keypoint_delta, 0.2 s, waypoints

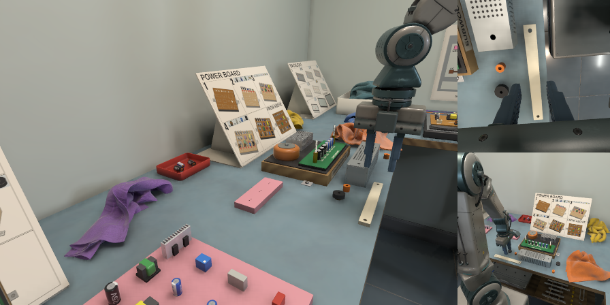R 304 218 495, -1 100 0, 81 1 -58, 32. Base. Camera 1105, -1 35 94, 100 4 0

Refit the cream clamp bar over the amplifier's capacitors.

R491538488500500499500500499 B500500500
